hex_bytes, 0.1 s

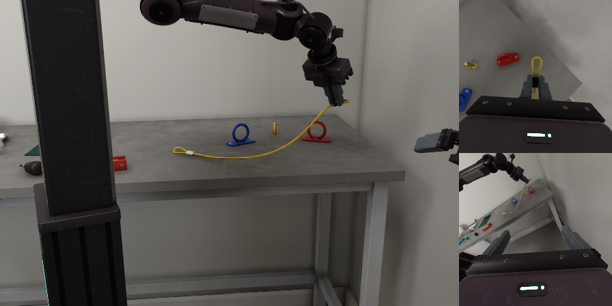R 315 229 653, -9 34 94, 92 40 -6, 110. L 270 274 1277, 35 86 37, 73 0 -69, 12. Base. Camera 421, 0 31 95, 100 1 0

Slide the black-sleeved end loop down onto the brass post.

8008008008008008000007C06BE87484D80A74CFFF800800800
